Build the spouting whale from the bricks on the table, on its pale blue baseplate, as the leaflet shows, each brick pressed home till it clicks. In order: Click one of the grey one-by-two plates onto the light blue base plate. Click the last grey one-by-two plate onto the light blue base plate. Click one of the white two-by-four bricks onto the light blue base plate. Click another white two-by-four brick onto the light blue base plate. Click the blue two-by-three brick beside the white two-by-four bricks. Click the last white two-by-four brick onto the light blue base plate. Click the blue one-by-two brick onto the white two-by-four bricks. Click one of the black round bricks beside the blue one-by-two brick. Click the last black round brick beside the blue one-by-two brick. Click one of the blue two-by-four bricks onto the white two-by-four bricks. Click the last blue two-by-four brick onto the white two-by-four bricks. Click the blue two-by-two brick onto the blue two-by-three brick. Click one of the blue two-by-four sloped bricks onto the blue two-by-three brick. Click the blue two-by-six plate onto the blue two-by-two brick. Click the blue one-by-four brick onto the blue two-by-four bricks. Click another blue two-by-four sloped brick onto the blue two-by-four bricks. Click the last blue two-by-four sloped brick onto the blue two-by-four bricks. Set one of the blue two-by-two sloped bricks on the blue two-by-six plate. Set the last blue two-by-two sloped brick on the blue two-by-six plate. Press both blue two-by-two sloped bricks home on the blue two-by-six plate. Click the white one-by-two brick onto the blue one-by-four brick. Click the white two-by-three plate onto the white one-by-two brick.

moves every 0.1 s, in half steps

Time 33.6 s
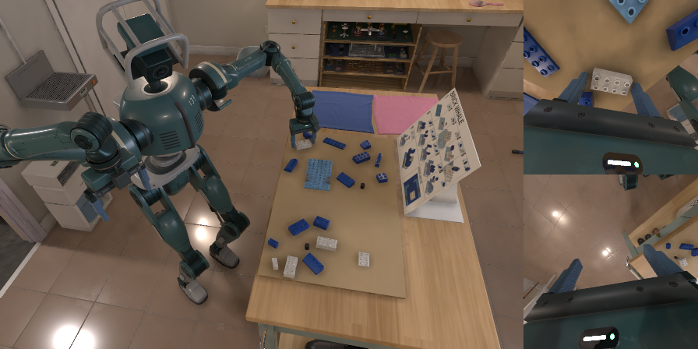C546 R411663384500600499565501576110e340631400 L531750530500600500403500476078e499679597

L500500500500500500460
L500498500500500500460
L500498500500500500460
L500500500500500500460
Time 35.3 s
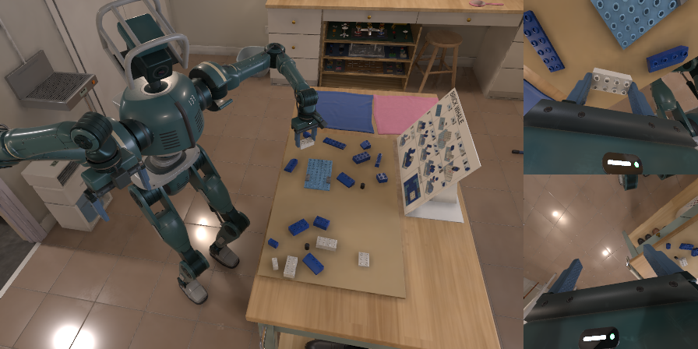C546 R411663384500600499565501576110e340631400 L532741519500600500414500450063e506680589

L519498365499408498500e578498384
L520498367501408497500e565500380
L516502386499420498500e547502393
L513508410499436498500
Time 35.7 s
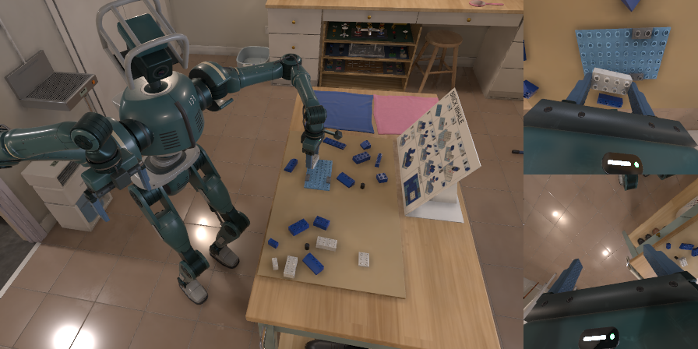C546 R411663384500600499565501576110e340631400 L536741491500600500460500408063e520680565

L507518447499460498500
L503522476499482498500
L502516495
hold
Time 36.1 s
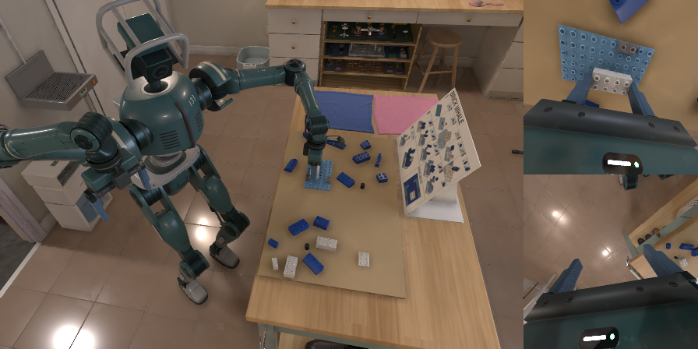C546 R411663384500600499565501576110e340631400 L537744484500600500478500402063e522681558

hold
L500500500
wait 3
L500510500498500501500
L498520501
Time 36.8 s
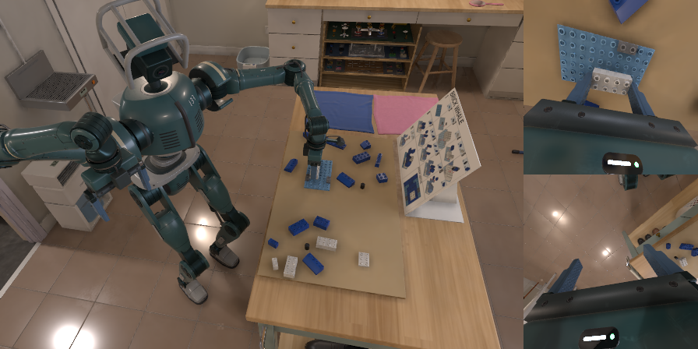C546 R411663384500600499565501576110e340631400 L537745484500600499478500402063e522681558

L499520503
L501512502
hold
L500502500
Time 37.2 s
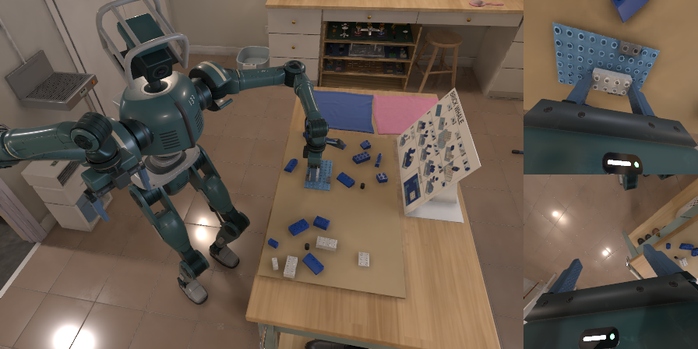C546 R411663384500600499565501576110e340631400 L537748484500600499478499402063e522682558

hold
hold
L501502497
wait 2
L502502499
L500502500
L498504501
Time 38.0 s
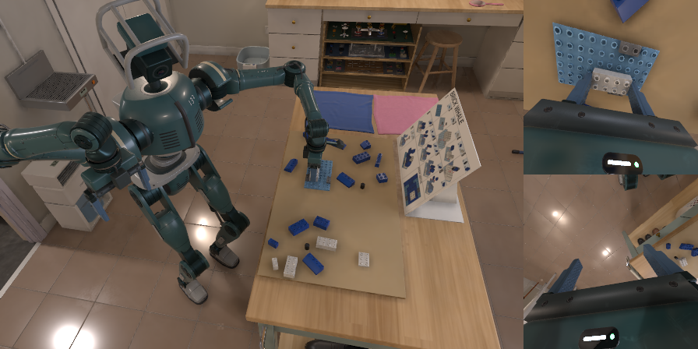C546 R411663384500600499565501576110e340631400 L537748484500600499478499402063e522683558

L500508500
L500514500
L500518500
L500524500
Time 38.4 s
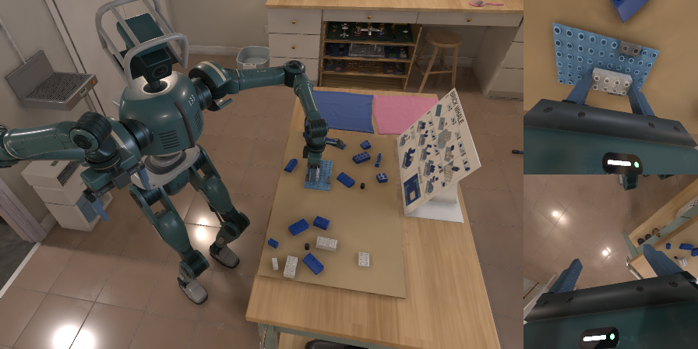C546 R410663384500600499565501576110e340631400 L537748484501600499478499402063e522683558

L500528500
L500530500
L500528500
hold
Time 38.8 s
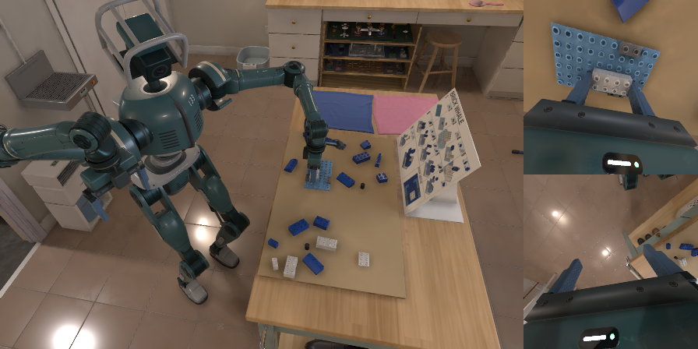C546 R410663384500600499565501576110e340631400 L537749484501600499478499402063e522683558

hold
hold
L500512500
L500504500500500500510
L500502500500500500509
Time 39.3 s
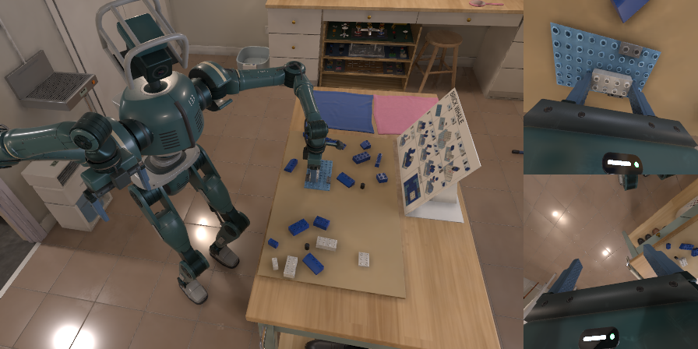C546 R411664384500600499565501576110e340631400 L537750484501600499478499402068e522683558

L500498500
hold
hold
hold
hold
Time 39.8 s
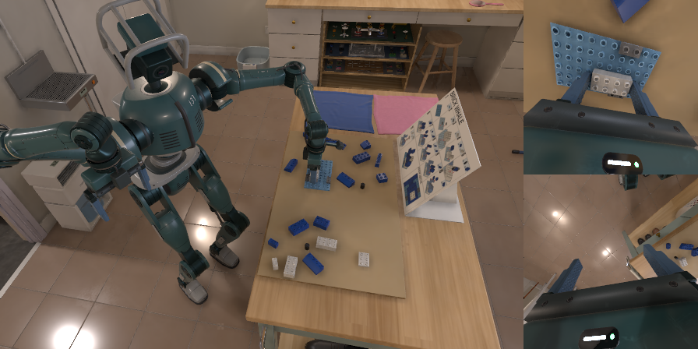C546 R411663384500600499565501576110e340631400 L537749484501600499478499402072e522683558

L500484500
L500464500
L499444498
L500438500
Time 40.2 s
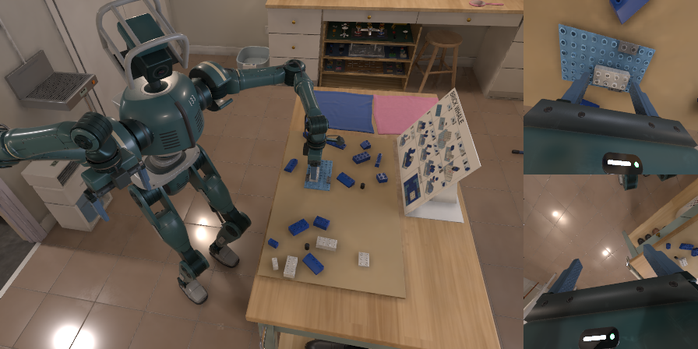C546 R411663384500600499565501576110e340631400 L537742484501600499478499402072e522681559

L500454500
L500478500
L500494500
hold
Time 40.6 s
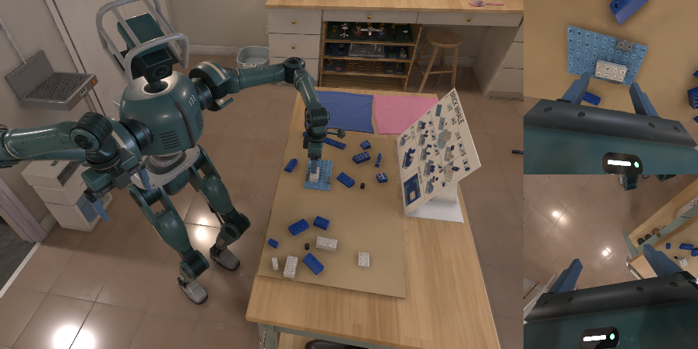C546 R411663384500600499565501576110e340631400 L537736484501600499478499402072e522679559

hold
hold
B508497494
B522491485
B537484476
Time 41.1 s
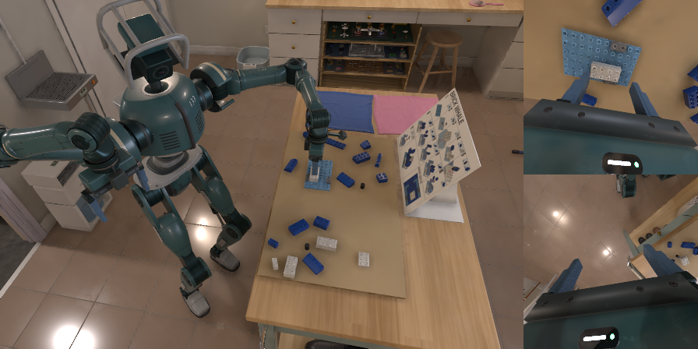C546 R410663382500600499566501575110e340631398 L538736479501600498476499403072e525679553

L502502495501500502500 B546479470
B548478469
L500500500 B543480472
B533486479
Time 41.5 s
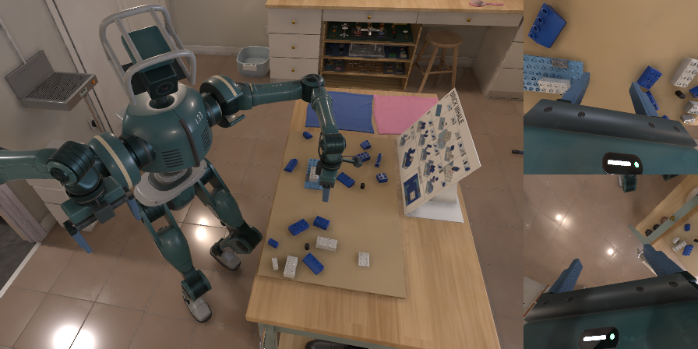C546 R408664360500600499573501569110e340631384 L545736446500600499468499405072e538679522

B518493488
hold
hold
hold
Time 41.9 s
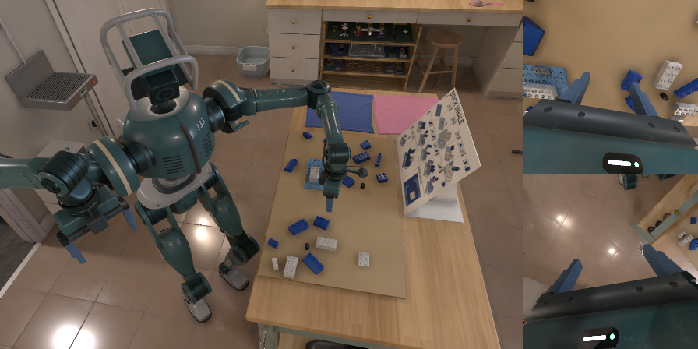C546 R407663356500600499574501567110e340631381 L546736439500600499466499406072e540679515

hold
hold
hold
L500500500500502500500
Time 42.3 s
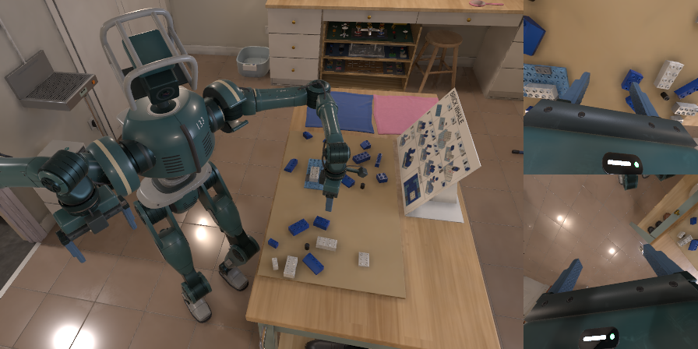C546 R407663356500600499574501567110e340631381 L546736439500600499466499406072e540679515

L498500492500510500500
L495500482500522500500
L493500468500542500500
L490500454500562500506
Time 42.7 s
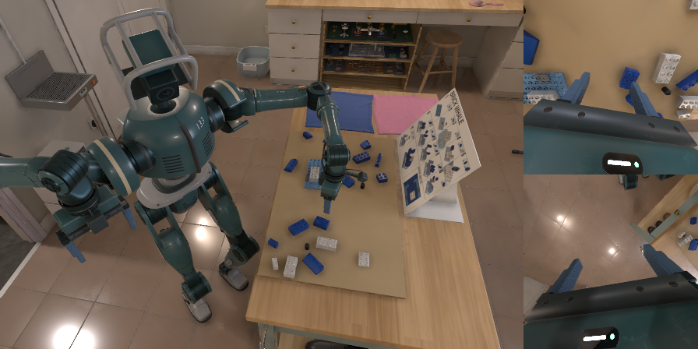C546 R407663356500600499574501567110e340631381 L545736436500600499451499413072e541679512

L489500443501576502500
L488500437501584502500
L486500433500588500500
L486500433500588500500
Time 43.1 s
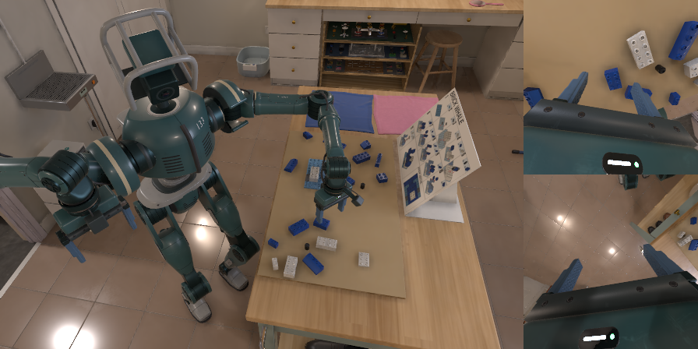C546 R408663356500600499574501567110e340631381 L542736422499600500410499456078e541680498

L487500435500586500500
L489504438500584500500
L490514449499570498500e488502450
L493526463499552498500e490506462
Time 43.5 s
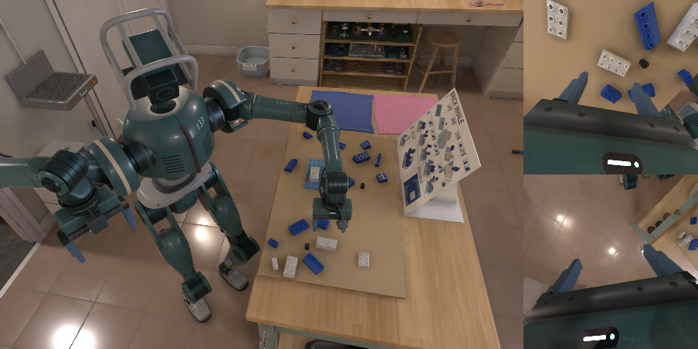C546 R407663356500600499574501567110e340630381 L539737410500600500401500514078e538680485

L496530479498530501500e495506480
L497528490498512501500e497510490
L500514496
hold
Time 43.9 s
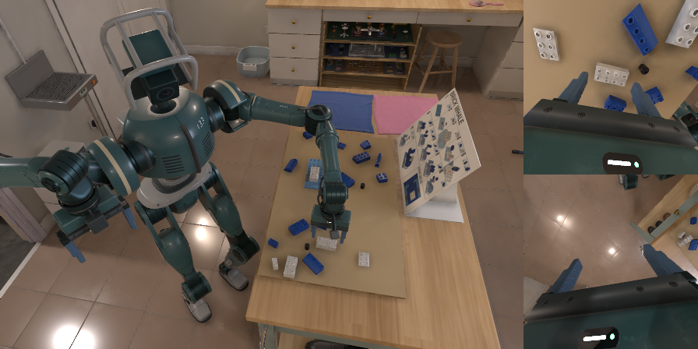C546 R408663356500600499574501567110e340631381 L539742406500600500404500528078e537682482

L501502502500500500500
hold
hold
hold
L498508501
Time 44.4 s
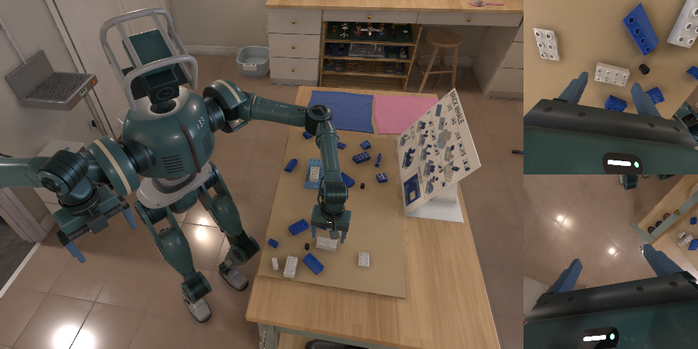C546 R407663356500600499574501567110e340631381 L539743407500600500404500528078e537682482

L496518502500502500500
L498530501
L500536500
L500528500
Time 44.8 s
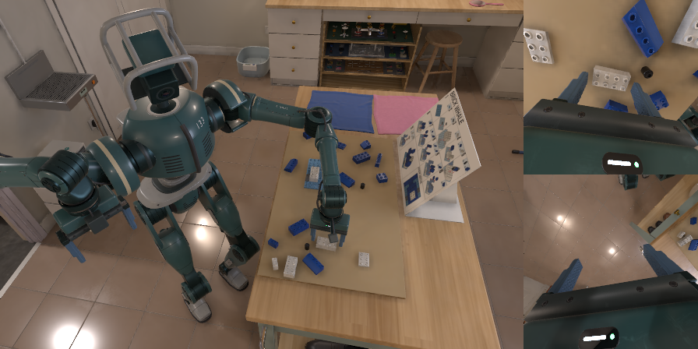C546 R407663356500600499574501567110e340631381 L538748407500600500404500529078e537685482

L500516500
hold
L500502500
L500500500500500500460
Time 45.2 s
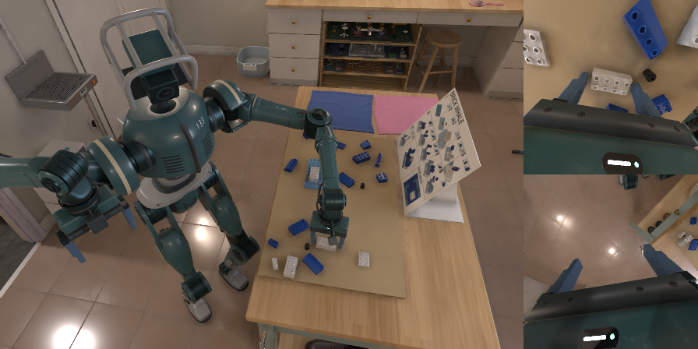C546 R407663356500600499574501567110e340631381 L538750407500600500404500529078e537686482

L500500500500500500460
L500500500500500500460
L500500500500500500460
L500500500500500500490
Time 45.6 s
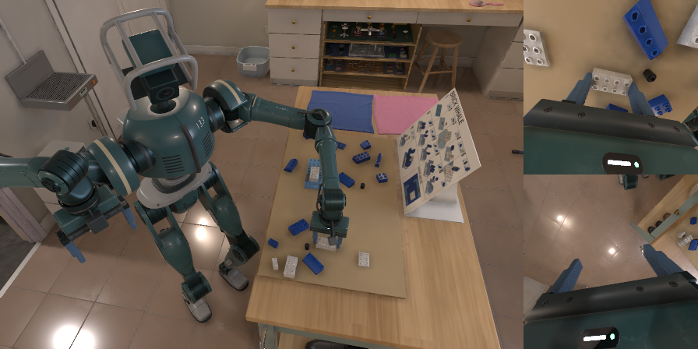C546 R407663356500600499574501567110e340631381 L538750407500600500404500529063e537686482

L500500500500500500490
L500500500500500500490
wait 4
L499486507500496500500
L500470518500488500500
L504452543500472500500
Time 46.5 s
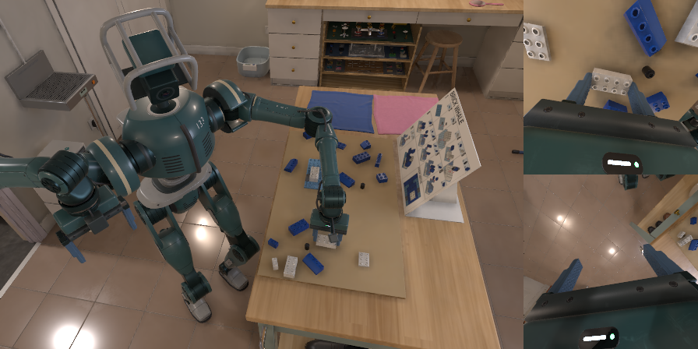C546 R408664356500600499574501567110e340631381 L538747409500600500403500525063e538684484

L506446573500454500500
L508458604500436500500
L509478623501424502500
L511492631503418501500
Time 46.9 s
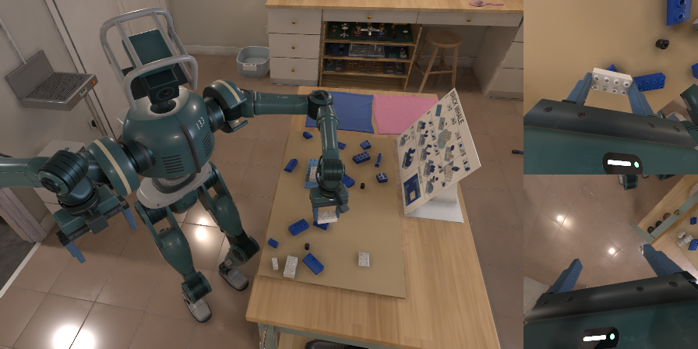C546 R407663356500600499574501567110e340631381 L540739429500600499402500482063e541681505

L510498634502416499500
L510502634502416499500
L510502634501416502500
L509502632501418502500
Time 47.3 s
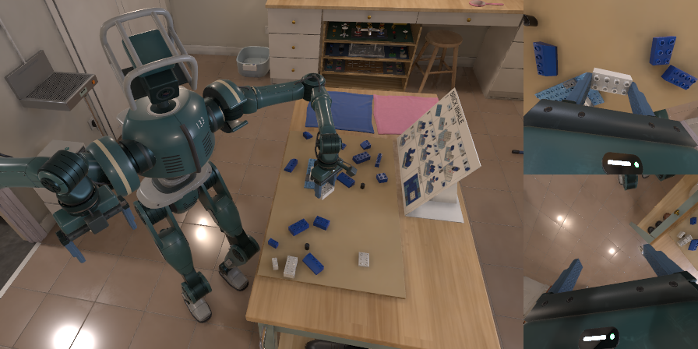C546 R407663356500600499574501567110e340631381 L543739457500600499431500428063e536680532

L508500626503422501500
L507500606502434499500
L505504580502448499500
L504510547500470500500
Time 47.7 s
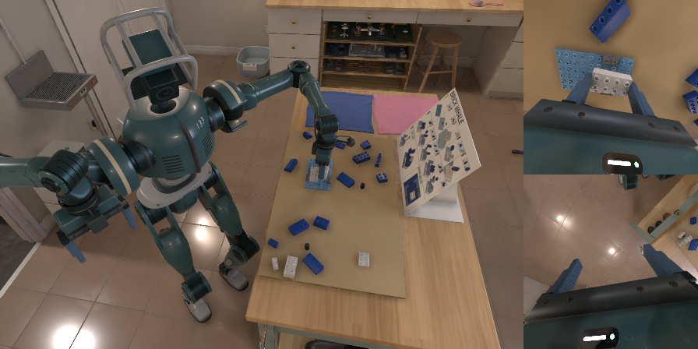C546 R407663356500600499574501567110e340631381 L544739480500600500473500404063e525679552

L502514521501488502500
L501512506
hold
L500500500
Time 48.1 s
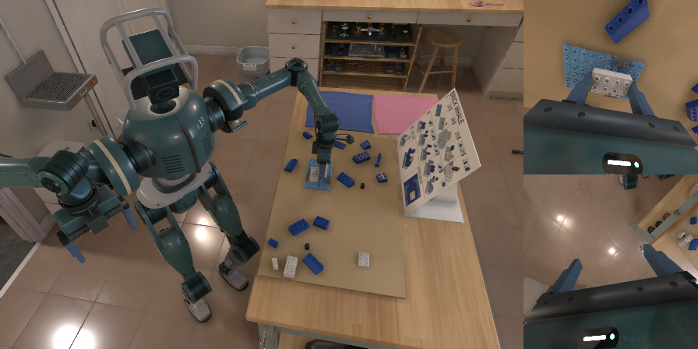C546 R407663356500600499574501567110e340631381 L544741482500600500478500402063e524679554

hold
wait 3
L503508501499500498500
L505514502498500496500
L505520502
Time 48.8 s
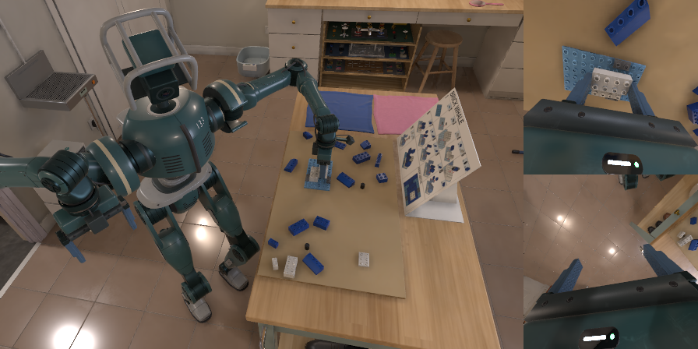C546 R408663356500600499574501567110e340631381 L545743482501600499478500402063e523679555

L503522501
L498520501
L496514500
L497512499
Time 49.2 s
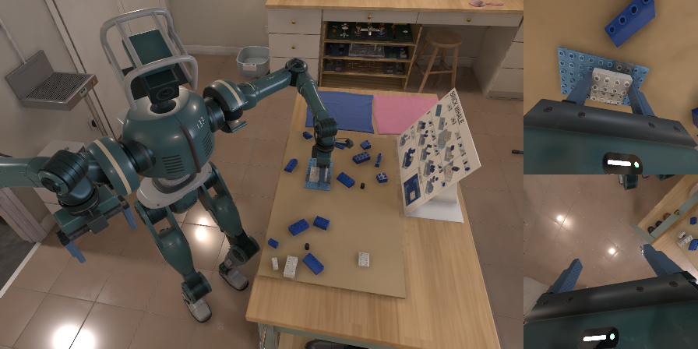C546 R407663356500600499574501567110e340631381 L545747483501600499478500402063e523679554

L500514500
hold
hold
hold
hold
hold
L501502502
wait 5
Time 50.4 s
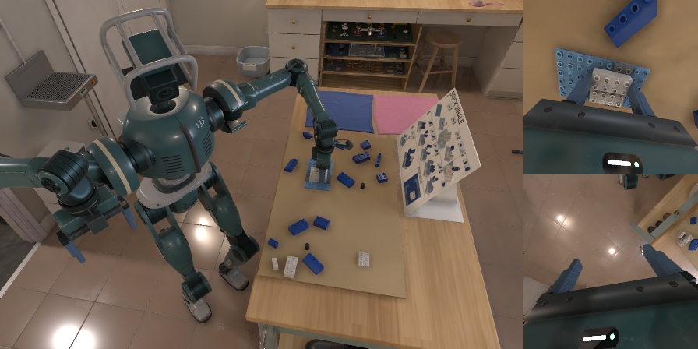C546 R407664356500600499574501567110e340631381 L545748482501600499478499402063e524679554

L500502504
L500508504
L500514500
L500518500
